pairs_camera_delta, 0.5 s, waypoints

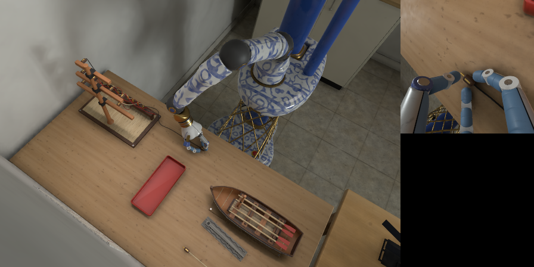R 8 61 1254, 41 69 59, -70 -17 70, 24, tips 0 -21 146, 18 9 146, -18 9 146. Base. Camera 1152, 6 -47 -88

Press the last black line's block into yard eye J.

position x=+0 y=+4 z=+4 rotation rx=+0.0 ry=+0.0 rz=+0.0 grip=-8 thumb thumb_x=+0 thumb_y=+7 thumb_z=+0 index index_x=-3 index_y=+0 index_z=+1 middle middle_x=+3 middle_y=+0 middle_z=+1 | base forward=-1 left=+0 turn_left=+0.0
